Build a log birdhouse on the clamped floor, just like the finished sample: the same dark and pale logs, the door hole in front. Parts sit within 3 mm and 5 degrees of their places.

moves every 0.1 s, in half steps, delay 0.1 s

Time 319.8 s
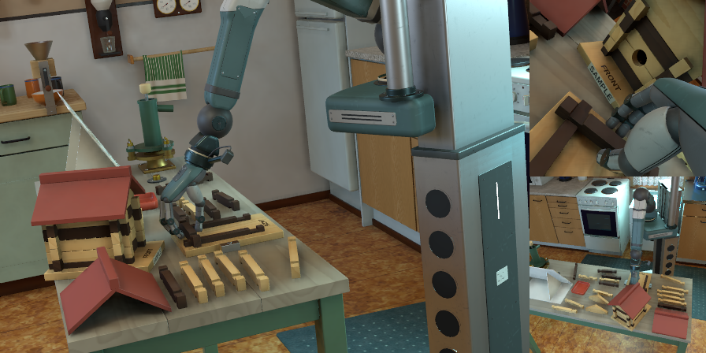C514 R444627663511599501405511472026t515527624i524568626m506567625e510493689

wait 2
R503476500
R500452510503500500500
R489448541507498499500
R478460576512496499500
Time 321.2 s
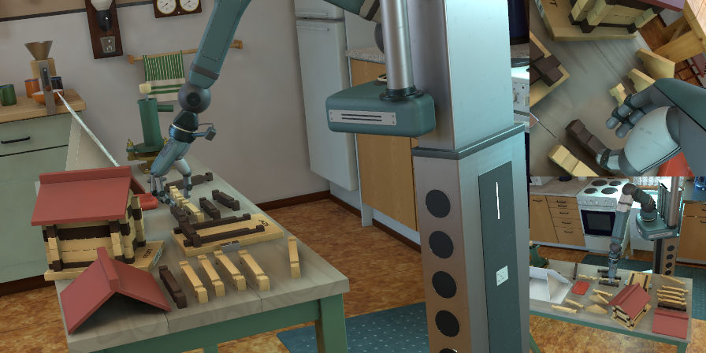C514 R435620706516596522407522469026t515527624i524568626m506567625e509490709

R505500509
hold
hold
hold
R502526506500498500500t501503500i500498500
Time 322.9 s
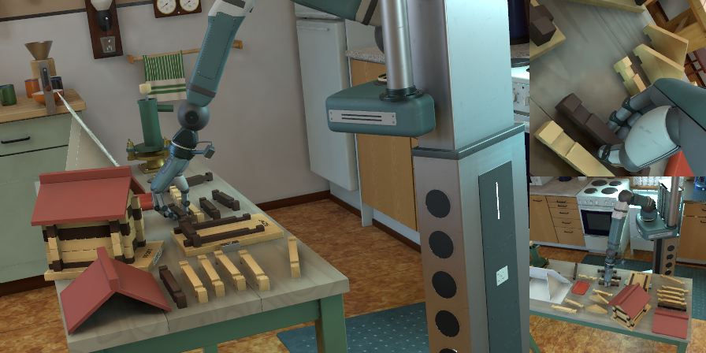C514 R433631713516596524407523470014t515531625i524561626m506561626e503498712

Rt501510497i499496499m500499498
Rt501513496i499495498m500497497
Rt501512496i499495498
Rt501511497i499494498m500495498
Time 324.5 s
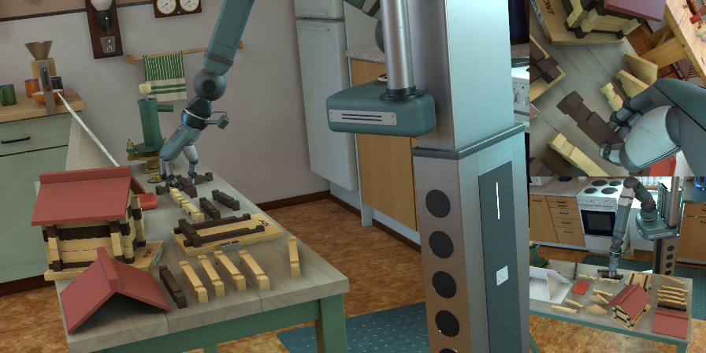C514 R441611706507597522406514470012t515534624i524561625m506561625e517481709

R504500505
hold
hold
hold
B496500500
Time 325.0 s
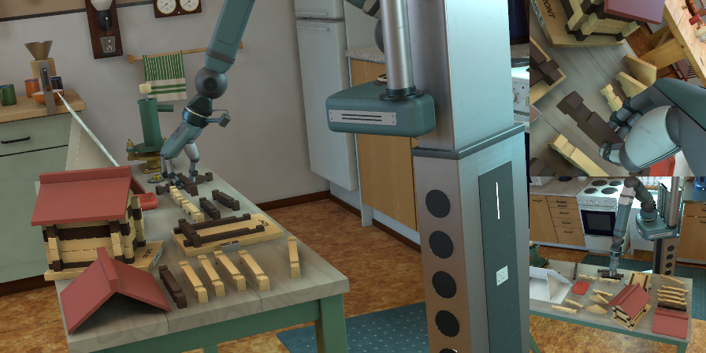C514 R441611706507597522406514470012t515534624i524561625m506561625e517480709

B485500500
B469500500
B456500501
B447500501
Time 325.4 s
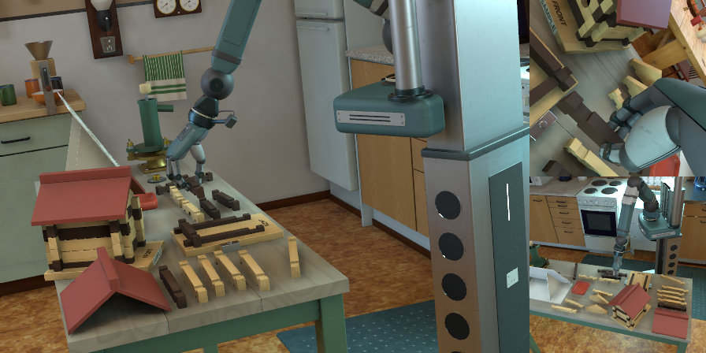C514 R449611698508597521406514470012t515534624i524561625m506561625e525480701

B444500502
B446500501
B455500501
B468500500
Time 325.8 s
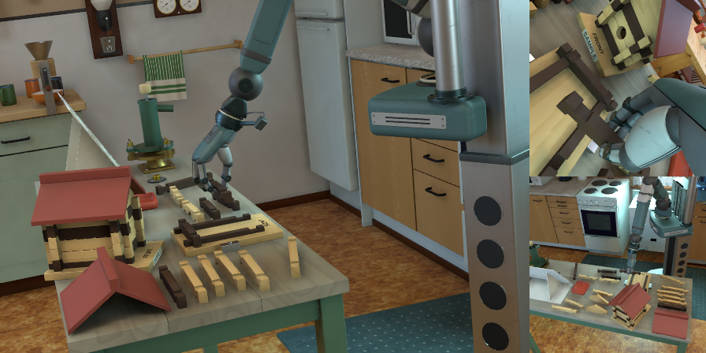C514 R465610681507597522406513470012t515534624i524561625m506561625e539481685

B483500499
hold
hold
hold
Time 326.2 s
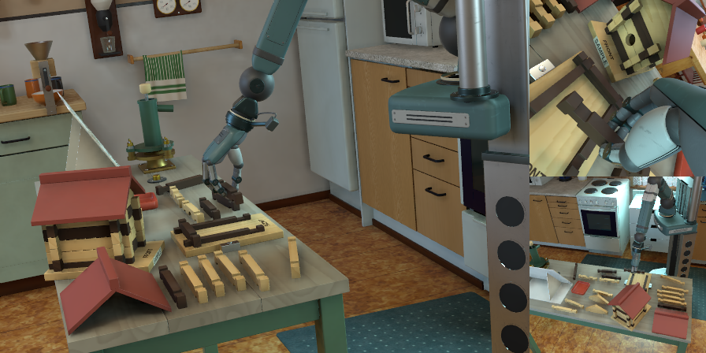C514 R466612679508597521406514470012t515534624i524561625m506561625e539484682

hold
hold
hold
hold
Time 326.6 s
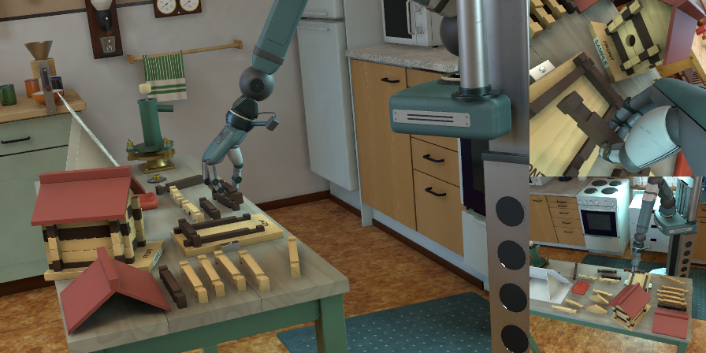C514 R467611679507597521406514470012t515534624i524561625m506561625e540484682

hold
hold
hold
R522524483496502505500
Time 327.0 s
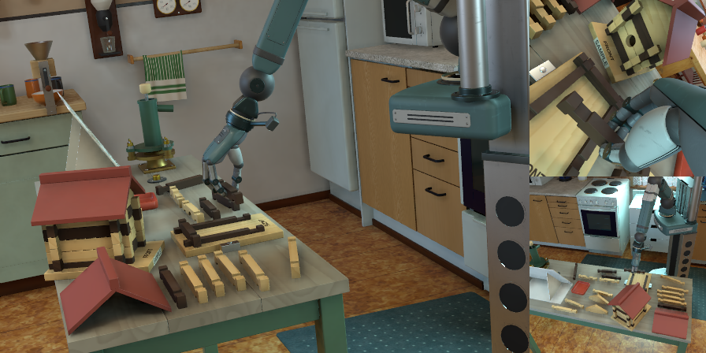C514 R467611679507597521406514470012t515534624i524561625m506561625e540484682

R541544468492506509500
R539554469492506509500
R528550478495504506500
R515534491
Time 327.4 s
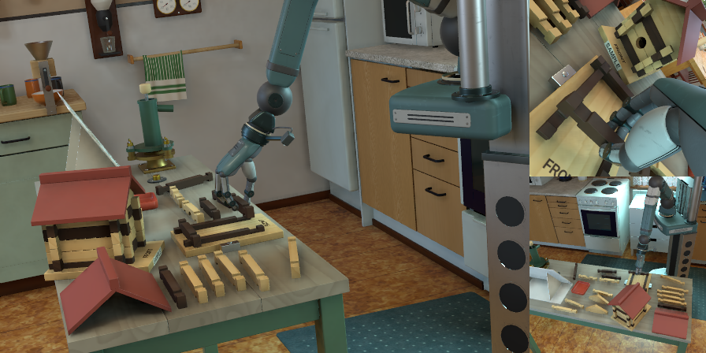C514 R474621674502599516404507472012t515534624i524561625m506561625e537487679

R508514497498500501500
R502502499
hold
hold
hold
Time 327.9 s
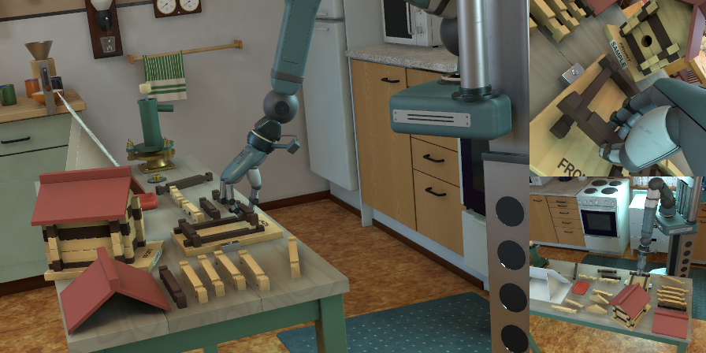C514 R475622673502599516404506472012t515534624i524561625m506561625e536488679

R501502502
R499502506500500500500
R499502508
R501502507
R501502504500500500500
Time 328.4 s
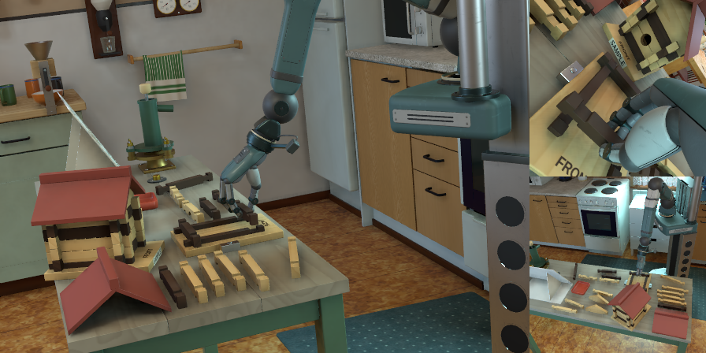C514 R475622674502599516404506473012t515534624i524561625m506561625e536488680

hold
hold
R502504499
R502506493
R502510493
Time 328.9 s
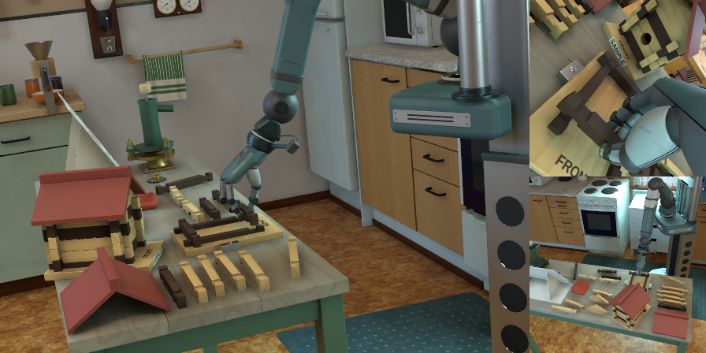C514 R475623674502599516404506473012t515534624i524561625m506561625e536488679

R500510497
R500512500501500502500
R501512502
R503514500
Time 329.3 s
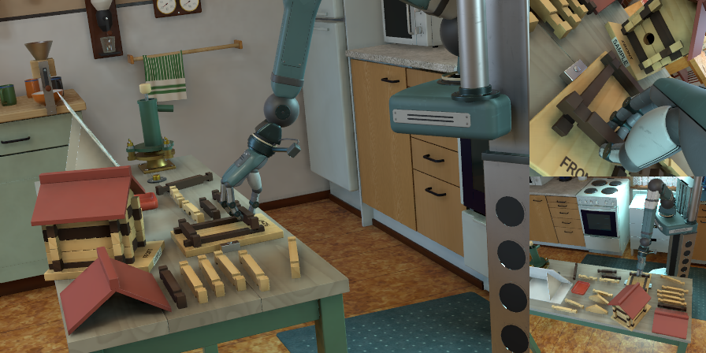C514 R475625674501599516404506472012t515534624i524561625m506561625e534490679

R500514500500500500500
R500512500
R500510500
hold
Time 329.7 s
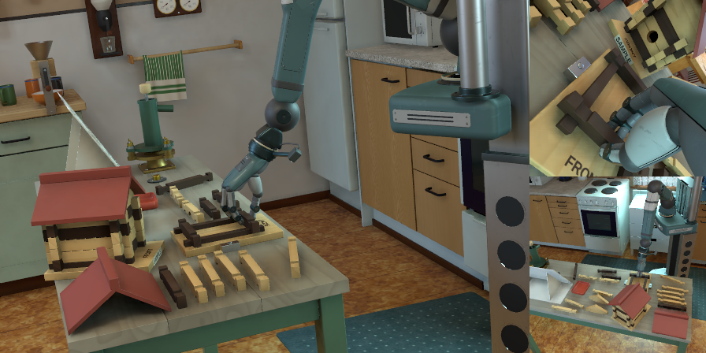C514 R475627674501599516404506472012t515534624i524561625m506561625e533492679

R500504500
hold
hold
Rt501505499i500497499m500497499
Rt500501500i500500501m500499500
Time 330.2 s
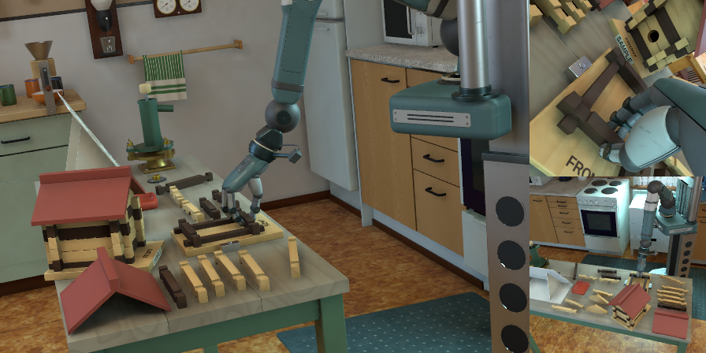C514 R475627674501599516404506472012t515534624i524561625m506561625e533492679

Rt500498500i500502500m500502500
R500498500t500496500i500504500m500504500
R500478497t500493500i500506499m500507500
R504460489497502502500m500505500
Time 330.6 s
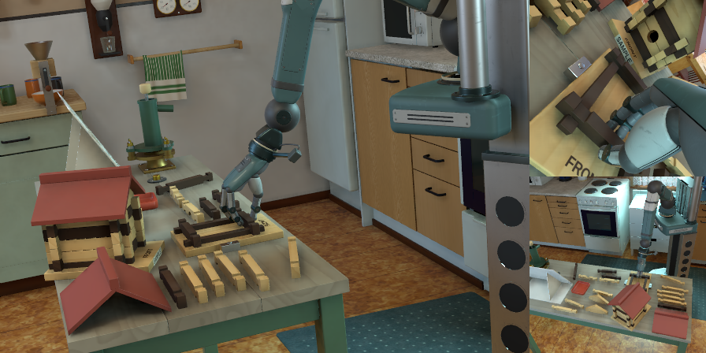C514 R475625673501599516404506472020t515530624i524565626m507565625e534490679

R512458457485510507500m500502500
R522468424475516510500t500499500
R534486400464520513500
R543502386457524513500
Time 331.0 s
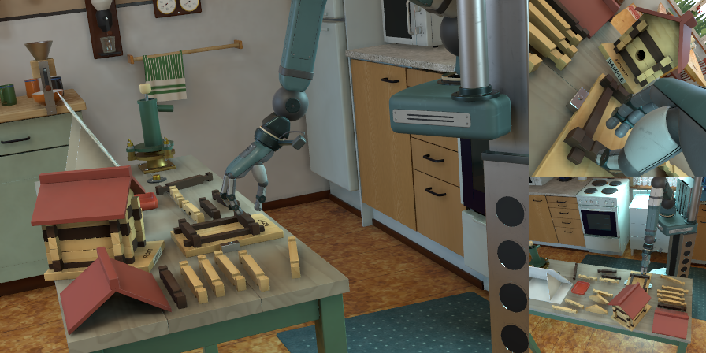C514 R479618659495600500402495482026t515526625i524568625m507567625e539485673

R553510383451524512500
R557514385447520510500
R564514390446518506500
R565516398448516502500
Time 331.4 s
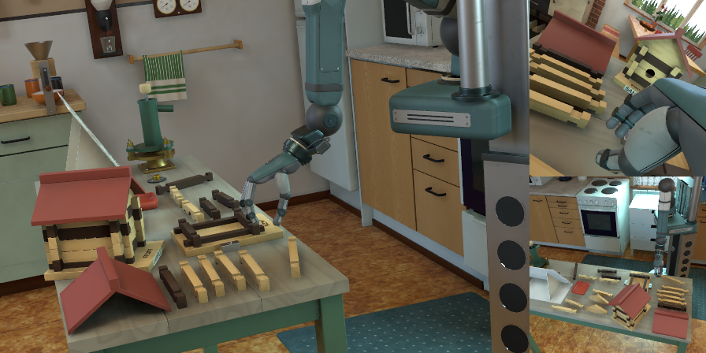C514 R490620635486593466401485502026t515526625i524568625m507567625e538490660

R557516420454510500500
R544516443466506499500
R525510468482504499500
hold
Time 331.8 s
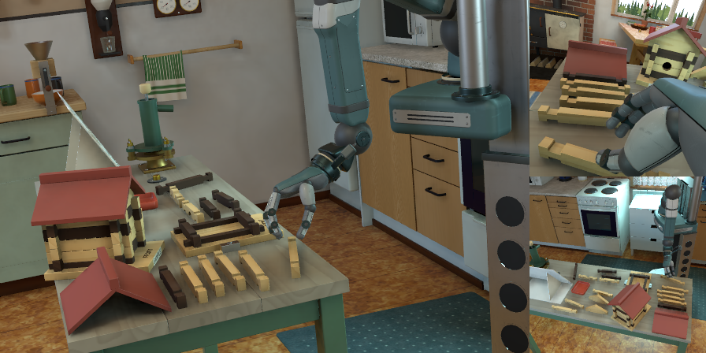C514 R499622621483582445401487511026t515526625i524568625m507567625e537497651

hold
R502502499500500500500
R500506500
R500524503
R499544506t500506500i500496500m500495500
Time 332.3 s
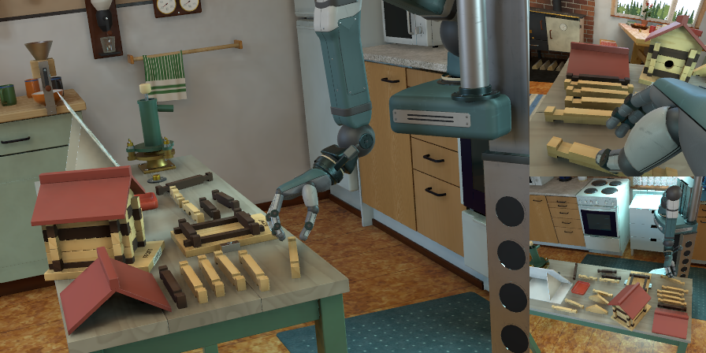C514 R499622621483582445401487511026t515526625i524568625m507567625e536499650

R499550506
R500546503t500506500i500495500m500495500
R501528502t500505500i500495500m500495500
Rt500505500i500495500m500495500
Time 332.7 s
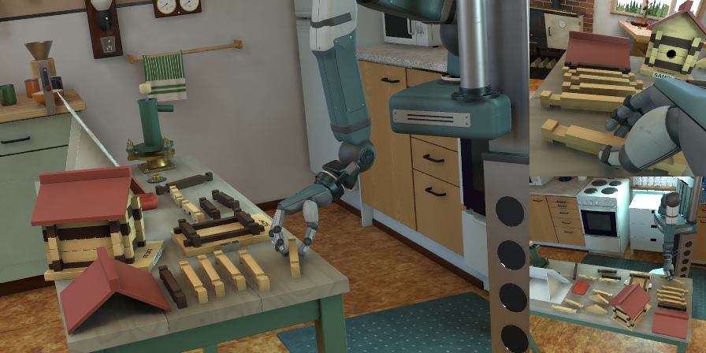C514 R499632622483582445401487512016t515532625i524563625m507562625e532507648

Rt500500499i500495500m500500499
Rt500504499i499499500m500498499
Rt501508497i499498499m500496498
Rt501513496i499497498m499494498
